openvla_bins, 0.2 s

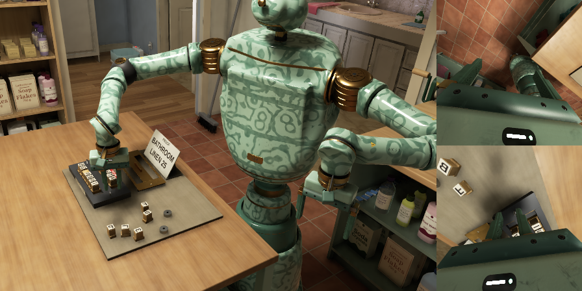R -329 124 1225, -4 87 49, -97 9 -23, 29. L 253 188 954, -4 87 49, -83 -31 47, 110. Base. Camera 799, 4 -87 -49

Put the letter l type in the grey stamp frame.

135 136 116 130 59 89 67 128 128 128 128 128 128 255 128 128 128
